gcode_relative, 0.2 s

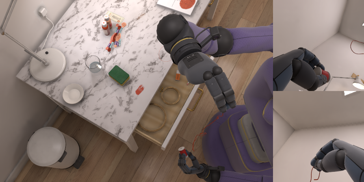R 507 -17 1494, -24 89 -40, 15 44 89, 0, tips 17 41 105, 26 40 107, 7 40 107. L 527 11 847, 24 -89 38, -84 -39 -38, 8, tips 19 -27 105, 26 -50 107, 7 -50 107. Camera 675 90 1976, -2 -34 -94, -97 25 -7

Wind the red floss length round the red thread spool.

T1 G91 G1 X-2.5 Y-3.4 Z-4.1 A-0.4 B0.6 C-0.5 S0.0
T2 G91 G1 X0.0 Y0.0 Z0.0 A0.0 B0.0 C0.0 S0.0
